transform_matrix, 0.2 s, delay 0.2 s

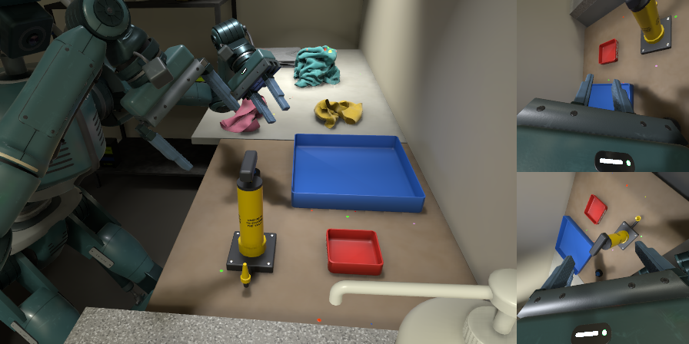R 469 -74 294, 47 32 -82, -35 -78 -51, 110. L 506 172 236, 66 -43 -62, -68 1 -73, 34. Base. Camera 717 -550 539, -29 81 -51, 95 32 -3
right matrix: 0.808 -0.351 0.474 0.469 -0.530 -0.784 0.324 -0.074 0.258 -0.513 -0.819 0.294; gripper: 0.110
left matrix: -0.322 -0.682 0.657 0.506 -0.902 0.009 -0.432 0.172 0.289 -0.731 -0.618 0.236; gripper: 0.034
base: 0.000 0.000 0.000

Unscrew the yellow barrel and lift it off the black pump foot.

right matrix: 0.565 -0.779 0.274 0.491 -0.823 -0.558 0.109 -0.041 0.068 -0.287 -0.956 0.281
left matrix: 0.281 -0.776 0.564 0.516 -0.802 -0.513 -0.307 0.205 0.528 -0.366 -0.766 0.199
